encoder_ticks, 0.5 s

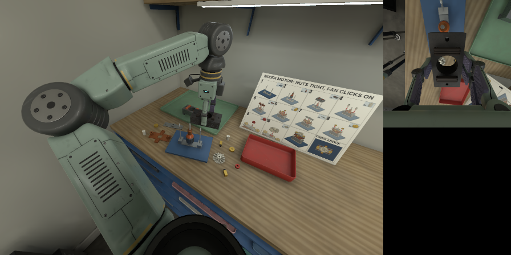R joints -56 116 67 105 58 103 -131, 639 -32 1053, 0 0 -100, 96 -29 0, 58. Torso joints 613. Base. Head 3 42. Camera 240 4 1349, 74 4 -67, 5 -100 0
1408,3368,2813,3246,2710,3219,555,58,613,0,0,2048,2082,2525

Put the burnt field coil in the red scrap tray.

1591,3351,2849,3266,2735,3184,416,47,613,0,0,2048,2082,2525
